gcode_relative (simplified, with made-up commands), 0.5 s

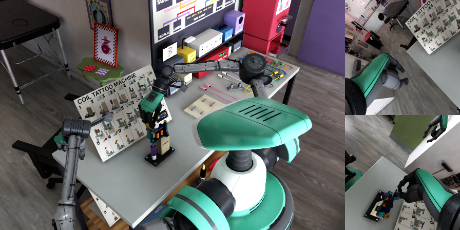R 465 -72 1111, -2 4 -100, -2 100 4, 0, tips 8 36 124, 23 56 126, 7 45 72, -10 41 65, -21 40 57. L 471 258 1200, 0 0 -100, -98 17 0, 10, tips 15 -29 124, 15 -64 126, 7 -44 74, -10 -40 66, -21 -39 59. Base. Camera -223 566 1950, 51 -56 -65, -74 -67 0

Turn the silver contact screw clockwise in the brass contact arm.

T1 M100 (thumb) 4.3 0.6 -1.1
T1 M100 (index) -2.9 1.0 0.0
T2 G91 G1 X0.0 Y0.0 Z0.0 A0.0 B0.0 C0.0 S9.2
